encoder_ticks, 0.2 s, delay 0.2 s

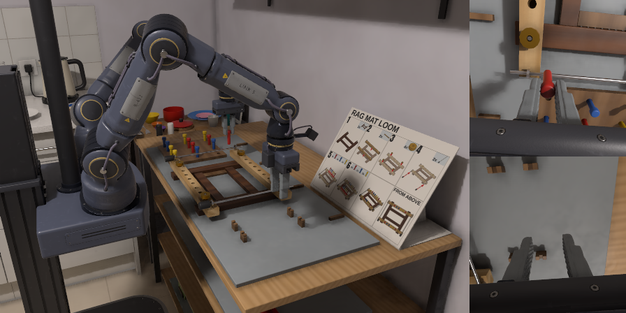R joints 17 24 -2 93 -22 58 -7, 460 -379 153, 0 0 -100, 0 -100 0, 35. L joints 5 45 25 81 -40 68 -57, 543 146 143, 0 0 -100, -100 0 0, 17. Torso joints 514. Base. Camera -33 -1215 645, 37 85 -38, 91 -41 -1
2236,2324,2028,3104,1800,2710,1965,35,2110,2558,2334,2969,1594,2825,1394,17,514,0,0,2048

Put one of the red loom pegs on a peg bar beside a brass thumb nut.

2236,2323,2028,3104,1800,2709,1964,35,1973,2664,2343,2861,1581,2869,1503,13,514,0,0,2048
